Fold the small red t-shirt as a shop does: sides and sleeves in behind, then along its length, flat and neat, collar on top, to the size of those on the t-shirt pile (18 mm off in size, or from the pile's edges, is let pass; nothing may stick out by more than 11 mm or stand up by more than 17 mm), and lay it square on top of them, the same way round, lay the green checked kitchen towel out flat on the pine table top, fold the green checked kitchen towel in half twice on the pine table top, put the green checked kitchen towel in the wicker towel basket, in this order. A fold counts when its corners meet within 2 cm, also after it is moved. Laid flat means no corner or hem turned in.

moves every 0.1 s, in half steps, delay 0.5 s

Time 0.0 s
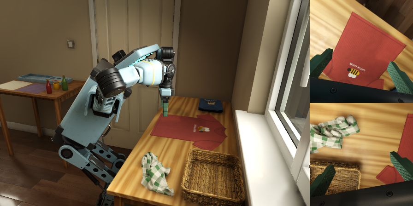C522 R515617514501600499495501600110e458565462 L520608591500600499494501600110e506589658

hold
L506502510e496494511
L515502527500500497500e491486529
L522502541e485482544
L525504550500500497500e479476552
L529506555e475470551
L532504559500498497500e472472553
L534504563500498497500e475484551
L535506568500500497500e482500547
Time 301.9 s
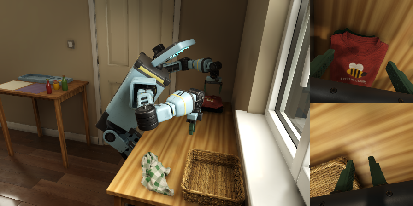C522 R555653521500600500543500590029e493610479 L620643673503599510402500522104e568598725

L526518573496500501500e483508533
L527520577494500502500e482508528
L527522580494500502500e485510526
L528524582494500500500
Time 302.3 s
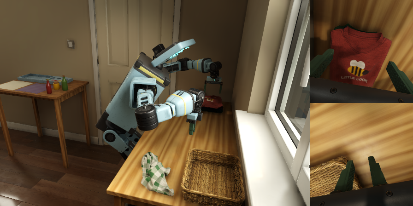C522 R555653521500600500543500590029e493610479 L623646683502600508402500521107e566600729

L527524580497498500500
L526522573497498500500
R500500500 L523526567497500500500
L521528558497500500503
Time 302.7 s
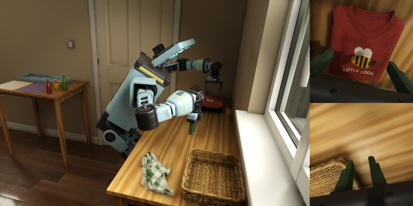C522 R555653521500600500543500590029e493610479 L628650698501600504402500521107e562602735

L515528545
L512528532
L507530520500500500500
L506534513
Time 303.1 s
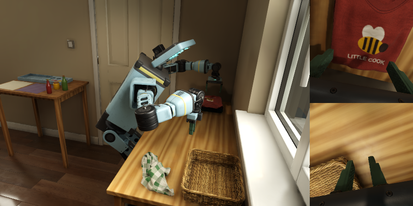C522 R555653521500600500543500590029e494611479 L634655715500600501402500520107e561606738

L503538510
L502540509e502510499
L502534506
L503530503
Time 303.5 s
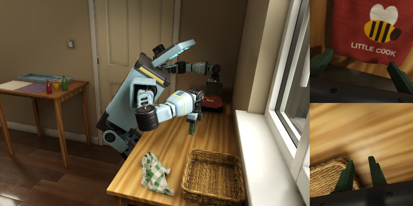C522 R555653521500600500543500590029e494611479 L636663723500600500402500520110e561610738

L501524502
L500514500
L500508500
L500502500
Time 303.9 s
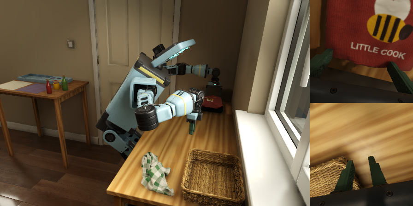C522 R555653521500600500543500590029e493610479 L637670725500600500402500520110e561612738

L497494500
L496484501
L494474502
L491468502
